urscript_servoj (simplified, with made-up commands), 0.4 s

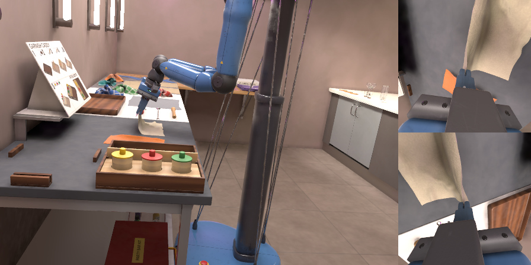R joints -10 -4 104 0 -80 -90, 483 -144 951, 35 6 -94, 92 16 35, 2. L joints -30 -3 104 -13 -84 -51, 448 63 952, 35 6 -94, -92 -16 -35, 2. Torso joints 840. Base. Camera 120 1554 1286, 4 -97 -26, -99 -6 10
right: servoj([-0.1760, -0.0675, 1.8165, -0.0001, -1.3904, -1.5658])
right: rq_move(249)
left: servoj([-0.5166, -0.0583, 1.8105, -0.2248, -1.4728, -0.8918])
left: rq_move(249)
set_torso([0.840])
set_base([0.000, 0.000, 0.0000])

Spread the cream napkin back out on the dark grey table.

right: servoj([-0.1766, 0.0455, 1.5915, -0.0020, -1.2902, -1.5653])
right: rq_move(248)
left: servoj([-0.4437, 0.0289, 1.6141, -0.1991, -1.3574, -0.9408])
left: rq_move(247)
set_base([0.000, 0.000, -0.0003])
